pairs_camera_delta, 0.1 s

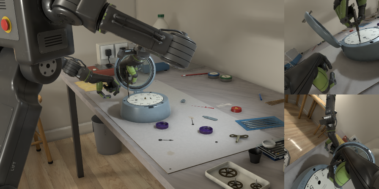R -56 -43 1441, 2 90 43, -61 -33 72, 0, tips 17 35 106, 19 52 108, 7 45 63, -10 43 56, -22 41 51. L -130 13 1585, 40 89 22, -86 45 -23, 3, tips 17 -34 107, 18 -60 107, 6 -43 74, -10 -40 66, -21 -39 59. Base. Camera 554, -4 -94 -33

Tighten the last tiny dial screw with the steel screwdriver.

R: position x=+0 y=+2 z=+0 rotation rx=+0.5 ry=+2.3 rz=+0.9 thumb thumb_x=+2 thumb_y=+13 thumb_z=-7 index index_x=+3 index_y=-12 index_z=-8 ring ring_x=+0 ring_y=+0 ring_z=+0 little little_x=+1 little_y=+0 little_z=+1 | L: position x=+0 y=+0 z=+0 rotation rx=-0.1 ry=+0.0 rz=+0.0 grip=+1 thumb thumb_x=+0 thumb_y=+0 thumb_z=+0 index index_x=+0 index_y=+0 index_z=+0 middle middle_x=+0 middle_y=+0 middle_z=-1 ring ring_x=+0 ring_y=+0 ring_z=+0 little little_x=+0 little_y=+0 little_z=+0
